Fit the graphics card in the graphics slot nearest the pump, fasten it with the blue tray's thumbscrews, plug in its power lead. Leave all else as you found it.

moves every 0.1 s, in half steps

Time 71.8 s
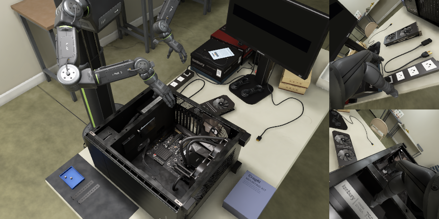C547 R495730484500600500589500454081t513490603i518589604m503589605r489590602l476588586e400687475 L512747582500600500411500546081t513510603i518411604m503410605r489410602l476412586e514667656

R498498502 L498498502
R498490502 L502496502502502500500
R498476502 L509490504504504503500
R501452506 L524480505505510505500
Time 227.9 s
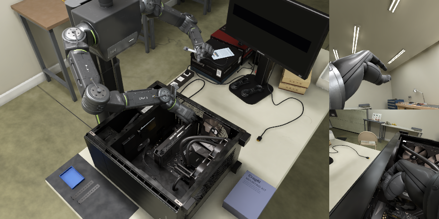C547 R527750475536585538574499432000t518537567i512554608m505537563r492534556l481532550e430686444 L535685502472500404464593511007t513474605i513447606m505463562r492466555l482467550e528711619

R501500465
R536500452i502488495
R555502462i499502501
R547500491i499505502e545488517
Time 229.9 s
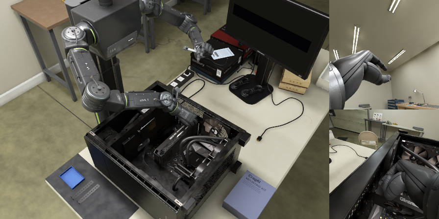C547 R531750470535585540575500433000t518536568i515535603m505537563r492534556l481532550e432684444 L535685503472500404464593511007t513474605i513447606m505463562r492466555l482467550e528711619

R519498516i500502501
R493496525i500502501
R480496529i499502501
R478498530i499501500
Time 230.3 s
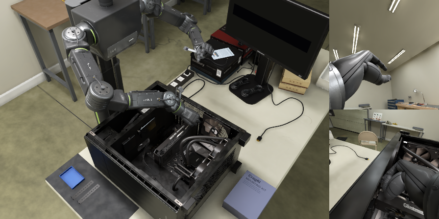C547 R532750471536585539574500433000t518537567i514543606m505537563r492534556l481532550e434685445 L535685502471500404464593511007t513474605i513447606m505463562r492466555l482467550e528711618

R484500529
hold
R489502524i501493498
R484500529i501492498
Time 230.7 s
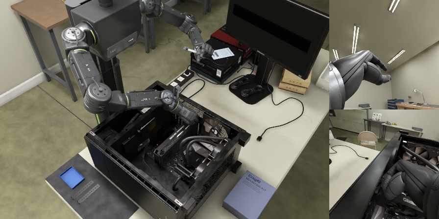C547 R530750472536585539574499432000t518537567i513548607m505537563r492534556l481532550e432686444 L535685502471500404464593511007t513474605i513447606m505463562r492466555l482467550e528711618

R479500533i501491498e493500496
R477500534i502488497
R476502520i503483496
R477502491i503479495
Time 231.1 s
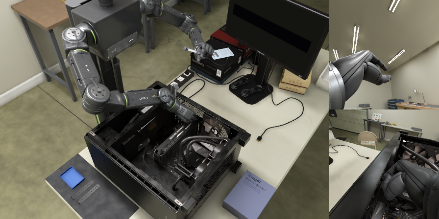C547 R527750475536585538573499432000t518537567i512558608m505537563r492534556l481532550e430686444 L535685502472500404464593511007t513474605i513447606m505463562r492466555l482467550e528711619

R498502469i504475494
R536500452i502488496
R555500460i500501500
R549500491i500502501
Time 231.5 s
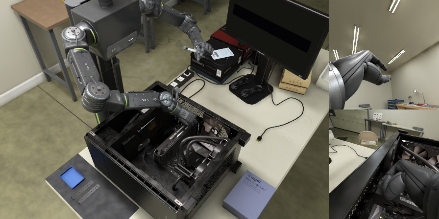C547 R531750470535585540575500433000t518537567i515535603m505537563r492534556l481532550e432684444 L535685503472500404464593511007t513474605i513447606m505463562r492466555l482467550e528711619

R522500515i499503501e524496511
R495498525i499503501
R480496527i500502501
R476498528
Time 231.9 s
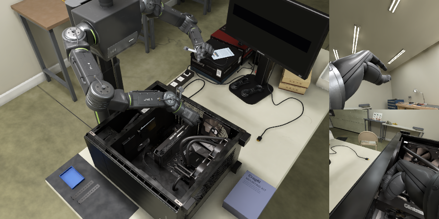C547 R533750471536585539574500433000t518537567i514544606m505537563r492534556l481532550e434684445 L535685502472500404464593511007t513474605i513447606m505463562r492466555l482467550e528711618

R480498527
R489500524i501495499
R489502524i501490498
R483502525i501487497
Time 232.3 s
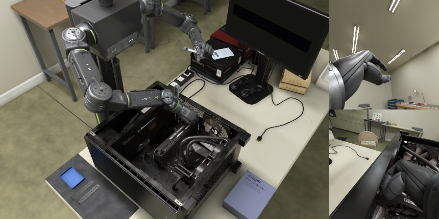C547 R531750473536585539574499433000t518537567i512554608m505537563r492534556l481532550e433685444 L535685502471500404464593511007t513474605i513447606m505463562r492466555l482467550e528711618

R476502528i502484496
R471502531i503481496
R474500519i503479495
R475502491i504474494
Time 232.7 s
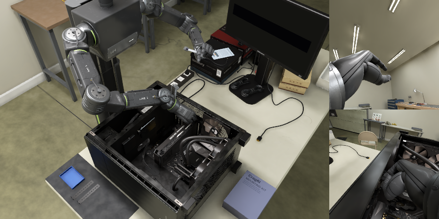C547 R527750475536585539574499433000t518537567i513549607m505537563r492534556l481532550e430686444 L535685502472500404464593511007t513474605i513447606m505463562r492466555l482467550e528711619

R490500467i503484495
R508498461i502491497e503480496
R517498467i500499500
Ri499502501
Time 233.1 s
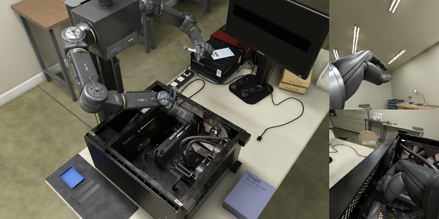C547 R527750471536585539575500433000t518537568i516535603m505537563r492534556l481532550e429684443 L535685503472500404464593511007t513474605i513447606m505463562r492466555l482467550e528711619

R505498493i499503501
Ri499503501
hold
hold
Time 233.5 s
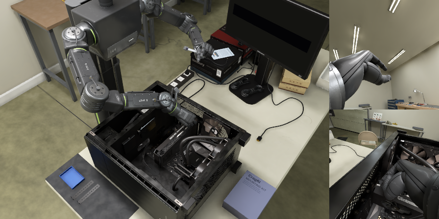C547 R528750470535585539574500433000t518537567i515538604m505537563r492534556l481532550e430684443 L535685502472500404464593511007t513474605i513447606m505463562r492466555l482467550e528711619

hold
hold
hold
R498500500
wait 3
R517500495
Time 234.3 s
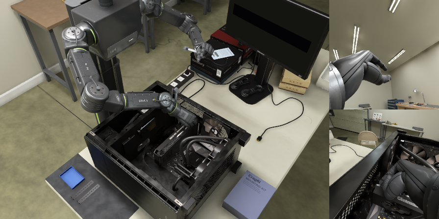C547 R529750469535585539574500433000t518537567i515538604m505537563r492534556l481532550e430684443 L535685502472500404464593511007t513474605i513447606m505463562r492466555l482467550e528711618

R533500490
R536500501
R523498519
R501498527
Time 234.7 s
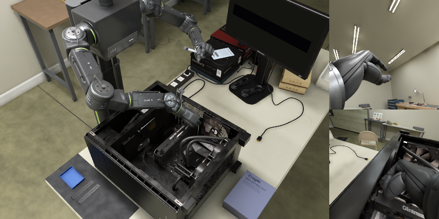C547 R534750470535585539575500433000t518537567i515538604m505537563r492534556l481532550e434684445 L535685502472500404464593511007t513474605i513447606m505463562r492466555l482467550e528711618

R484498527
R478498526i500502501
R480498529
R484500527500498500500
